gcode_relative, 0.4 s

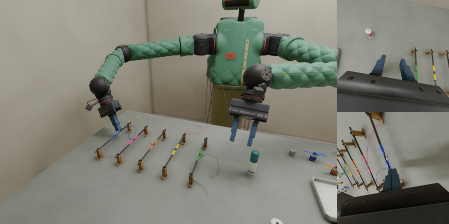R 818 -559 851, 27 44 -86, -25 -83 -50, 0. L 978 -52 960, 58 -19 -79, -31 -95 0, 40. Camera 1506 -152 1304, -87 -21 -44, -22 97 -2

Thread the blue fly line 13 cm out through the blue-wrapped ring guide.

T1 G91 G1 X7.6 Y-2.4 Z1.8 A0.8 B3.1 C1.8 S1.9
T2 G91 G1 X-0.2 Y0.3 Z0.2
